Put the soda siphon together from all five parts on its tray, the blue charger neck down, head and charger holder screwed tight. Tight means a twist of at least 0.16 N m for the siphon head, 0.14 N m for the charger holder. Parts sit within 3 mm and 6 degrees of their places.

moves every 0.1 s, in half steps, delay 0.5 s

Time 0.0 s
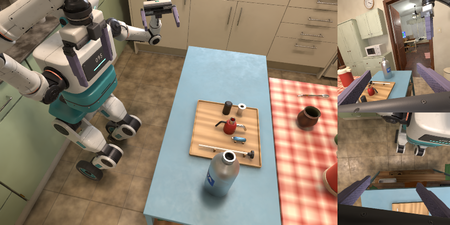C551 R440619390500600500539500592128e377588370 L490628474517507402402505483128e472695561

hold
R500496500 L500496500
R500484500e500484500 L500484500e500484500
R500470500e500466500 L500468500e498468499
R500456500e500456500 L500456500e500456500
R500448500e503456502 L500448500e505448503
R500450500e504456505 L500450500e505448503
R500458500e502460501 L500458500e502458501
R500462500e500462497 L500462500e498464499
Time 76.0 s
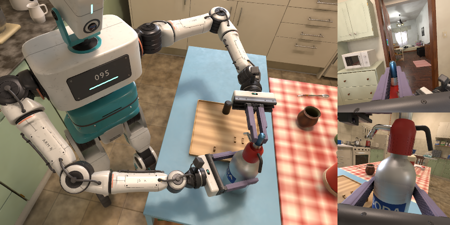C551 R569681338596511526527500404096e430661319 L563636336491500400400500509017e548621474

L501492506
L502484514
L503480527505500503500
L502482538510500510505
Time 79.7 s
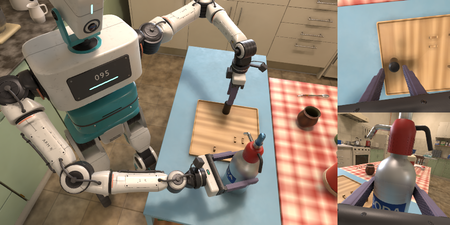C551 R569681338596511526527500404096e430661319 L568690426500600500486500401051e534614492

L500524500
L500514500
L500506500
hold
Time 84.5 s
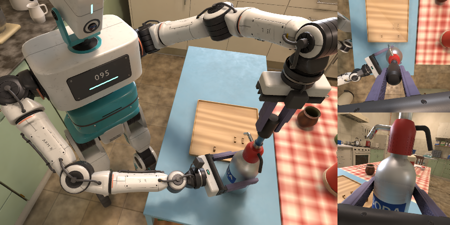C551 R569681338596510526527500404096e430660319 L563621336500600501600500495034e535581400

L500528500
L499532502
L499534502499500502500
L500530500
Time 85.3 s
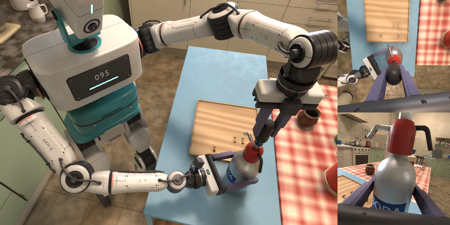C551 R569681338596510526527500404096e430660319 L563628337500600500600500495034e538583403

hold
hold
L502500501
L502502501
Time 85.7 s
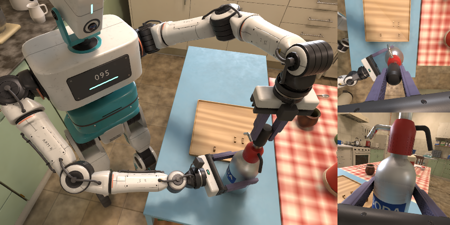C551 R569681338596510526527500404096e430660319 L563632337500600500600500495034e540585406

L502506501
L503508500
L503510500
L502512501
L500514500
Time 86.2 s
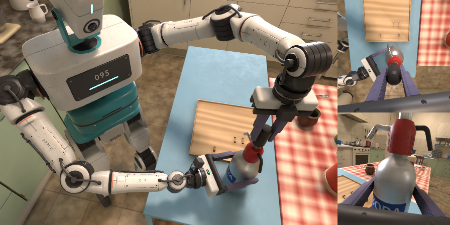C551 R569681338596510526527500404096e430660319 L563633337500600500600500495034e541586406

L500512500
L500510500
hold
L500506500
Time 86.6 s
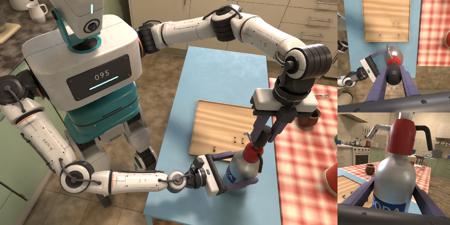C551 R569681338596510526527500404096e430660319 L564634337500600500600500495034e541586406

hold
hold
L500506500500528500500
L500506500500560500500
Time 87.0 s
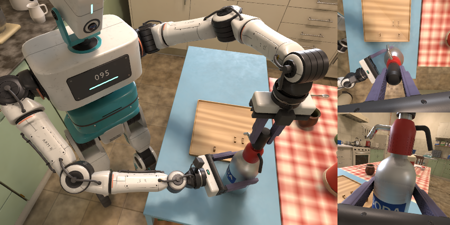C551 R569681338596510526527500404096e430660319 L564637337500600500600500495034e542587407

L500506500500588500500
L501506498500606500500
L501504498500614500500
L500504500500616500500
L500504500500616500500
L500504500500614500500
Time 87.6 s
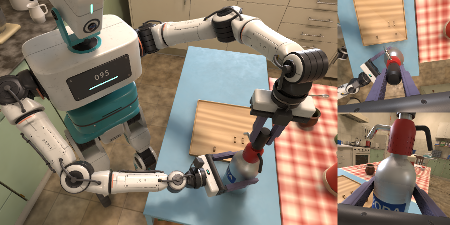C551 R569681338596510526526500404096e430661319 L564637337500600500597500474034e542588407

L500504500500614500500
L500504500500616500500
L500504500500616500500
L500504500500616500500e501500498
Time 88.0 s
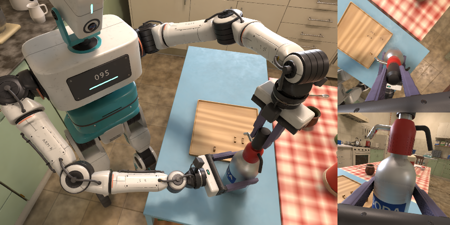C551 R569681338596510526526500404096e430660319 L564637337500600500547500412034e543589406

L500504500500616500500
L500502500500614500500
L500502500502614501500
L500502500500616500500
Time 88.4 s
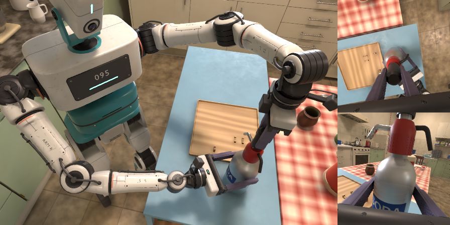C551 R569681338596510526526500404096e430661319 L564637337500600500463500407034e543591406

L500502500500614500500
L500502500502614501500
L500502500500614500500
L499502502500614500500
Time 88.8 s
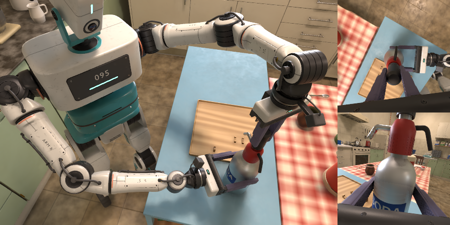C551 R569681338596510526526500404096e430661319 L564637337500600500405500467034e544592406

L500502500502614501500
L500502500502614501500
L499502502500614500500
L500502503500614500500
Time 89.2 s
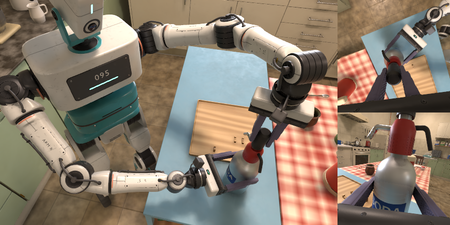C551 R569681338596510526526500404096e430661319 L564637337500600500414500551034e544593405

L500502500502614501500e497500500
L500502500502610501500
L500502500500594500500
L500502500500574500500
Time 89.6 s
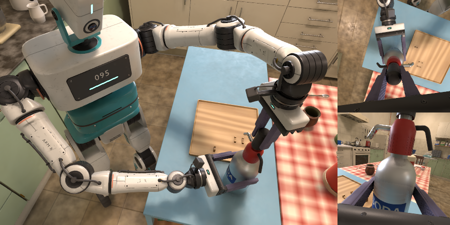C551 R569681338596510526526500404096e430661319 L564637337500600500483500599034e545594405

L500502500501542498500
hold
hold
L502502501500500500514
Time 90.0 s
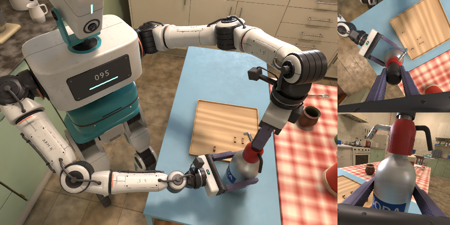C551 R569681338596510526526500404096e430661319 L564637337500600500563500578034e545595405

L500502500500500500512
hold
hold
L500500500500494500500
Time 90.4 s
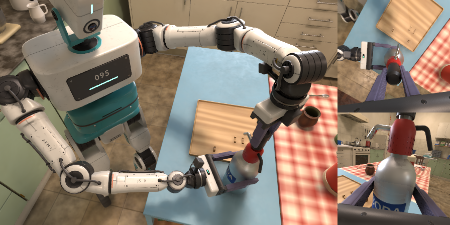C551 R569681338596510526526500404096e430661319 L564637337500600500586500551034e545595405

L500500500500472500500
L500500500500446500500
L500500500500422500500
L498500499500404500500
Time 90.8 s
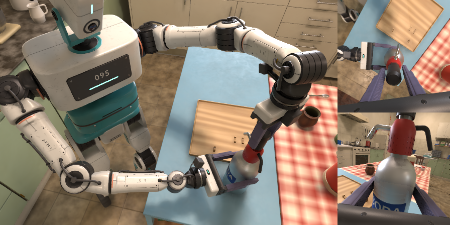C551 R569681338596510526526500404096e430661319 L564638337500600500586500551046e545595406

L498500499500396500500
L498498499500394500500
L499498502500394500500
L499500502500394500500e498488503
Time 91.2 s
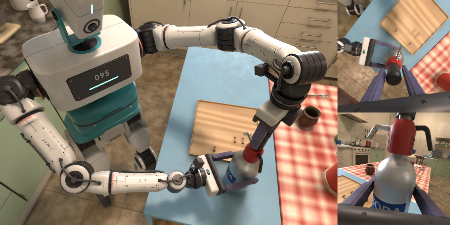C551 R569681338596510526526500404096e430661319 L564638337500600500573500568046e545595406

L500500500500394500500
L498500499500394500500
L500500500500394500500
L500500500500394500500
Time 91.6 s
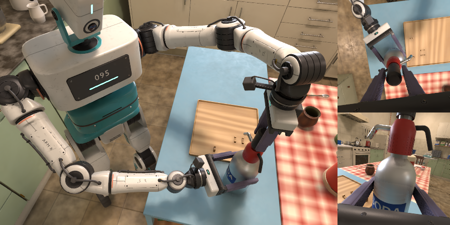C551 R569681338596510526526500404096e430661319 L563638337500600500506500600046e545595405

L500500500500394500500
L500500500498394499500
L500500500498394499500
L500500500500394500500
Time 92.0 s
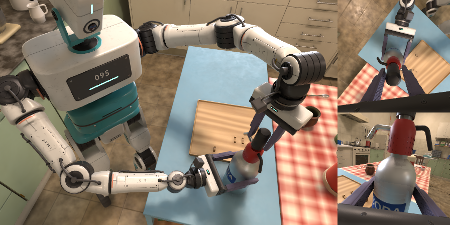C551 R569681338596510526526500404096e430661319 L563638337500600500432500573046e544593406

L500500500500394500500
L500500500500396500500
L502500501500396500500
L500500500500394500500e496488502
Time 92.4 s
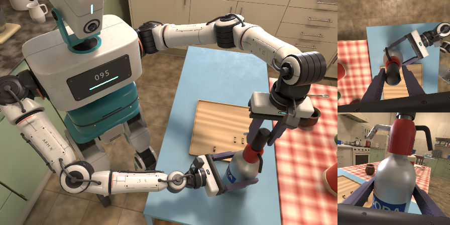C551 R569681338596510526526500404096e430661319 L563638337500600500400500502046e544592406

L500500500500394500500
L500500500500398500500
L500500500500412500500
L498500499500432500460
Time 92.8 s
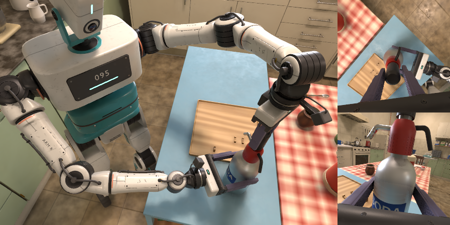C551 R569681338596510526527500404096e430661319 L563638337500600500429500430046e544592406

L500500500500462500460
L500500500500488500460
L500500500500498500460
hold
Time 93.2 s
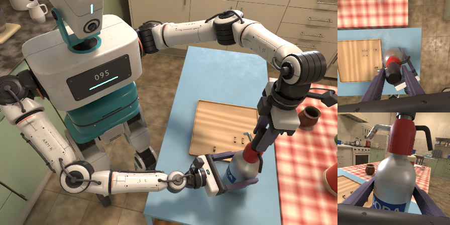C551 R569681338596510526527500404096e430660319 L563638337500600500500500400046e543590406

hold
L500500500500506500500
L500500500500528500500
L500500500500554500500
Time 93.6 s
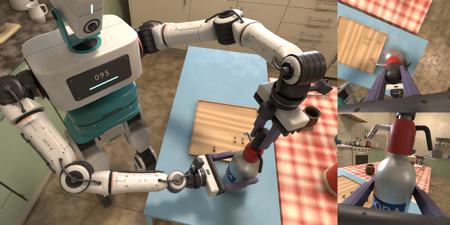C551 R569681338596510526527500404096e430660319 L563638337500600500532500405034e543590406

L500500500500578500500
L500500500500596500500
L500500500500604500500
L500500500500606500500
L500500500500606500500
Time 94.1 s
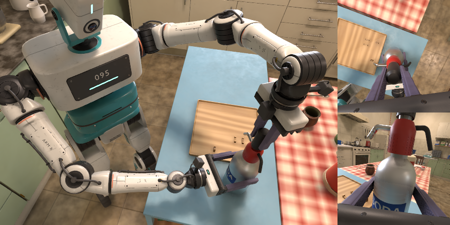C551 R569681338596510526527500404096e430660319 L563638337500600500524500403034e543590406

L500500500500606500500
L498500499499606502500
L498500499499606502500
L498500499499606502500
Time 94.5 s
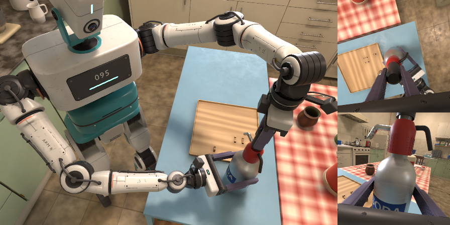C551 R569681338596510526526500404096e430661319 L563638337500600501458500409034e544591406

L498500499499608502500e500496500
L497500498499608502500
L497500498500606503500
L497500498500606503500
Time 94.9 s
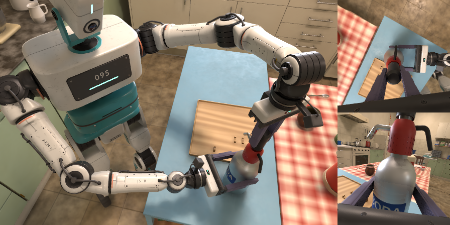C551 R569681338596510526526500404096e430661319 L563638337500600501405501468034e544593406

L497500498500606503500
L496500499500606503500
L496500499500606503500
L496500499500606503500
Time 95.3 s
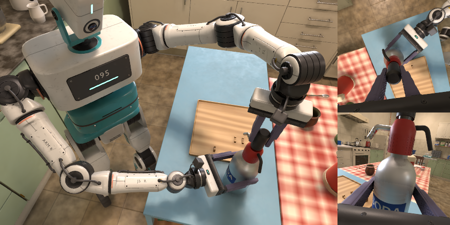C551 R569681338596510526526500404096e430661319 L564638337501600500411501546034e544593406

L496500499502606501500
L496500502502606501500
L496500502502604501500
L497500500502590501500
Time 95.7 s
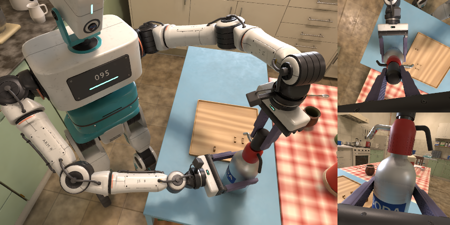C551 R569681338596510526527500404096e430661319 L564638337501600500471500596034e545594406

L497500500502568501500
L497500500502538501500
hold
L496500502502502501500
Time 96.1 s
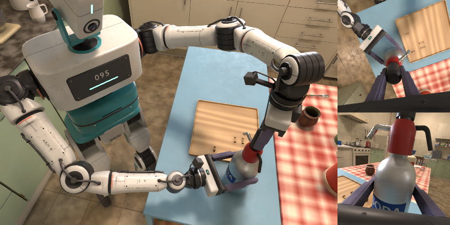C551 R569681338596510526527500404096e430661319 L564638337501600500549500587034e545595406

hold
L499500502502500501515
L499500502502498501512
hold
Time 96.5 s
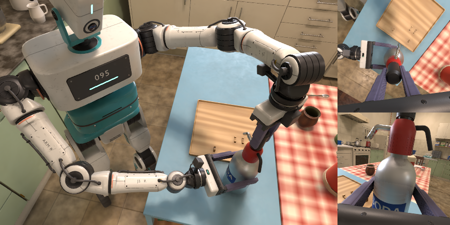C551 R569681338596510527527500404096e430661319 L564638337501600500585500552034e545596405

hold
L496500502502500501500
hold
L500500500500494500500
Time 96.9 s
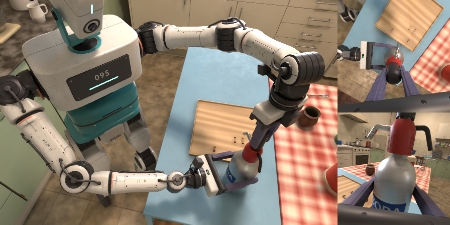C551 R569681338596510527527500404096e430661319 L564638337501600499586500551034e545596406

L502500501500470500500
L502500501500442500500
L500500500500416500500
L500500500500396500500e497490500
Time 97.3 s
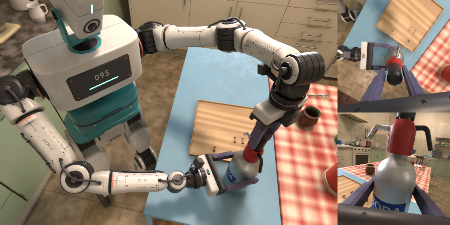C551 R569681338596510526527500404096e430661319 L563638337500600500586500551046e545596405

L500500500500388500500
L500500500500386500500
L500500500500386500500
L500500500500386500500
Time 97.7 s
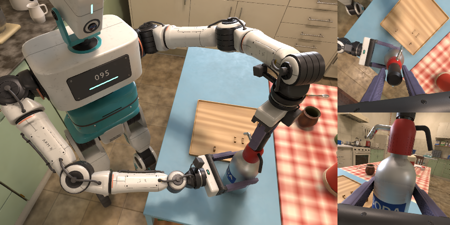C551 R569681338596510526527500404096e430661319 L563638337500600500572500569046e545596405

L500500500500386500500
L500500500500386500500
L500500500498386499500
L500500500498386499500
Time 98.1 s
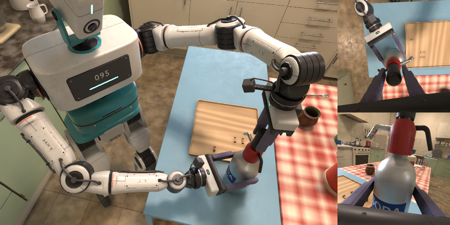C551 R569681338596510526527500404096e430661319 L563638337500600500499500600046e545594406

L500500500500386500500
L501500498500388500500e496490502
L498500499500388500500
L500500500500386500500
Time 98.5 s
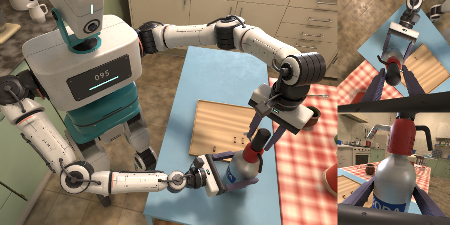C551 R569681338596510526527500404096e430661319 L563638337500600501423499564046e544594405

L500502500500386500500
L500500500500386500500
L500500500500386500500
L500500500501390498500
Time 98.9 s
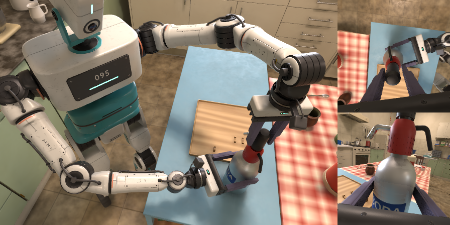C551 R569681338596510526527500404096e430661319 L563638337500600500401500483046e544593406

L500500500501406498500
L500498500498428499460
L500500500500460500460
L500500500500486500460
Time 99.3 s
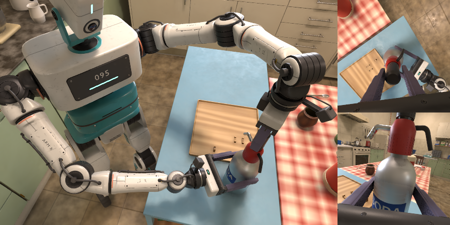C551 R569681338596510526527500404096e430660319 L563638337500600500449500414046e544592406

hold
L502500501500500500490
L502500501500500500490
L500500500500504500490
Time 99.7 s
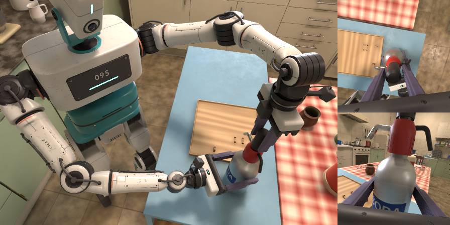C551 R569681338596510526527500404096e430660319 L563638337500600500517500401046e544591407

L500500500500526500500
L500500500500554500500
L500500500500580500500e499498502
L500500500500598500500
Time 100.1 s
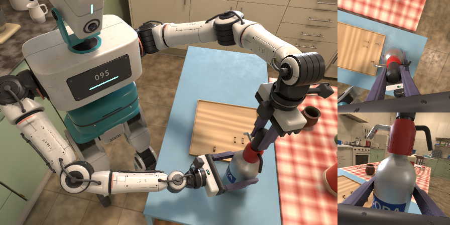C551 R569681338596511526527500404096e430660319 L563638337500600500523500403034e544591406

L500500500500604500500
L500500500500606500500
L500500500500606500500
L500500497500606500500
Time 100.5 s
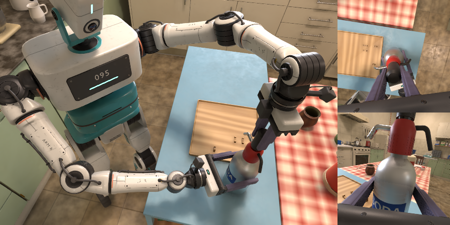C551 R569681338596510526527500404096e430660319 L563638337500600500502500400034e544591406

L500500497500606500500
L498502499499606502500
L498502499499606502500
L498502499500606503500
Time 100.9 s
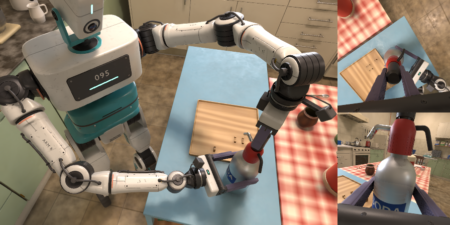C551 R569681338596510526526500404096e430661319 L563638337500600500432500426034e544592407

L497502498502608501500
L497502498502608501500
L497502498500606503500
L497502500500606503500e500498500
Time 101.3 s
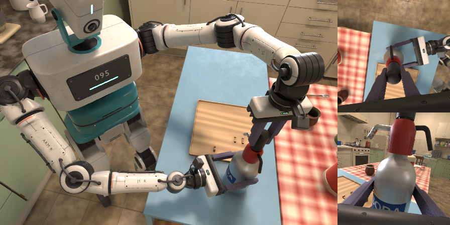C551 R569681338596510526526500404096e430661319 L563638337501600500400501497034e545593406

L497502500500606503500
L496502499500606503500
L496502499502606501500
L496502499502606501500
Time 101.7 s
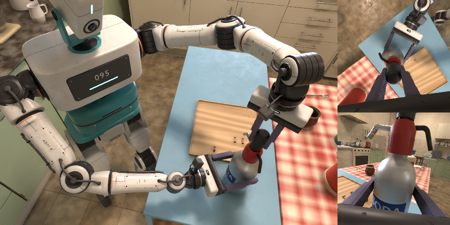C551 R569681338596509526526500404096e430661319 L564638337501600500429500570034e545594406

L497502500502606501500
L497502500502604501500
L496502502502590501500
L496502502502568501500
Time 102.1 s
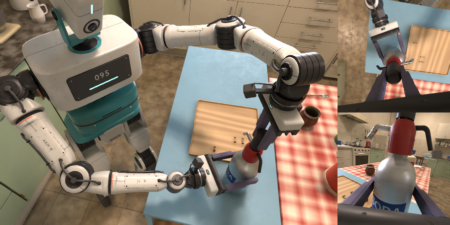C551 R569681338596510526527500404096e430661319 L564639337501600500501500600034e545595406

L497502500502538501500
hold
L499500502502502501500
hold
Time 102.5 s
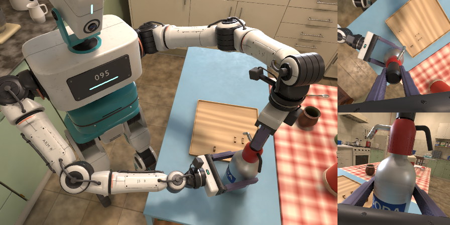C551 R569681338596510526527500404096e430661319 L564639337501600500572500569034e545596406

hold
L496500502502498501514
L496500502502498501512
hold
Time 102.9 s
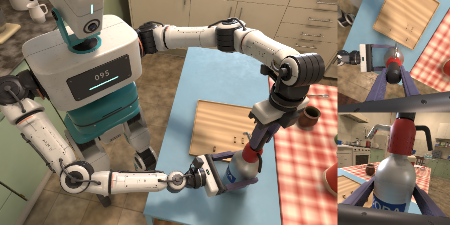C551 R569681338596510527527500404096e430661319 L564639337501600500591500542034e545596405

hold
L500500500500496500500
L500502500500474500500
L502500501500446500500
